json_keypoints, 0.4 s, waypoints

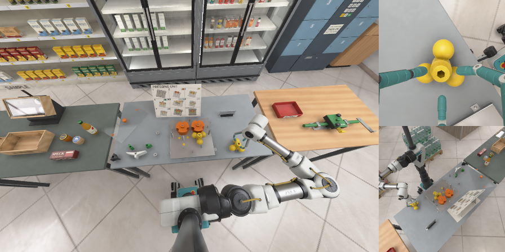R 372 -441 112, 0 1 -100, -38 93 1, 56, tips 0 -35 199, 30 17 199, -30 18 199. Base. Camera 65 -20 1012, 48 -6 -87, -12 -99 -1
{"arm": {"points": [371.6, -441.5, 231.6, 386.1, -476.0, 111.4, 357.2, -405.5, 111.8], "thumb": [0.0, -34.6, 199.4], "index": [29.7, 17.0, 199.0], "middle": [-29.9, 17.6, 199.3]}, "base": [0.0, 0.0, 0.000]}

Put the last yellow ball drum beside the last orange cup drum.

{"arm": {"points": [371.8, -442.2, 227.3, 386.7, -477.6, 107.3, 357.3, -407.0, 107.3], "thumb": [0.0, -34.2, 199.3], "index": [29.0, 16.5, 199.0], "middle": [-29.8, 17.7, 199.2]}}
